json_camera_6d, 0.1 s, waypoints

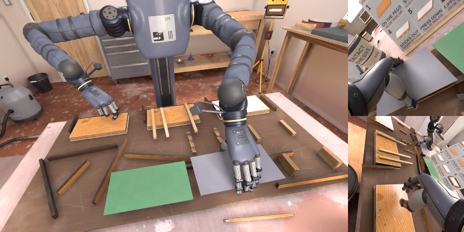R -268 -4 671, 6 77 63, 88 25 -40, 24, tips 15 27 124, 24 67 125, 7 66 126, -10 41 66, -21 39 60. L 165 155 461, 6 78 63, -14 -62 78, 96, tips 15 20 119, 21 -113 120, 4 -108 124, -12 -112 119, -28 -103 102. Base. Camera 482, -6 -78 -63
{"right": {"position": [-0.268, -0.004, 0.671], "rotation": [0.462, -0.582, 0.669, 0.884, 0.248, -0.395], "gripper": 0.024, "thumb": [0.015, 0.027, 0.124], "index": [0.024, 0.067, 0.125], "middle": [0.007, 0.066, 0.126], "ring": [-0.010, 0.041, 0.066], "little": [-0.021, 0.039, 0.060]}, "left": {"position": [0.165, 0.155, 0.461], "rotation": [-0.988, 0.138, -0.072, -0.143, -0.615, 0.775], "gripper": 0.096, "thumb": [0.015, 0.020, 0.119], "index": [0.021, -0.113, 0.120], "middle": [0.004, -0.108, 0.124], "ring": [-0.012, -0.112, 0.119], "little": [-0.028, -0.103, 0.102]}, "base": [0.000, 0.000, 0.000]}

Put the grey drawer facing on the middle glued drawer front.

{"right": {"position": [-0.267, -0.004, 0.671], "rotation": [0.462, -0.576, 0.674, 0.885, 0.249, -0.394], "gripper": 0.024, "thumb": [0.015, 0.027, 0.124], "index": [0.024, 0.066, 0.125], "middle": [0.007, 0.067, 0.126], "ring": [-0.010, 0.041, 0.065], "little": [-0.021, 0.040, 0.059]}, "left": {"position": [0.111, 0.085, 0.518], "rotation": [-0.988, 0.137, -0.072, -0.142, -0.616, 0.775], "gripper": 0.096, "thumb": [0.014, 0.015, 0.120], "index": [0.021, -0.103, 0.124], "middle": [0.004, -0.107, 0.124], "ring": [-0.012, -0.107, 0.120], "little": [-0.028, -0.103, 0.102]}, "base": [0.000, 0.000, 0.000]}
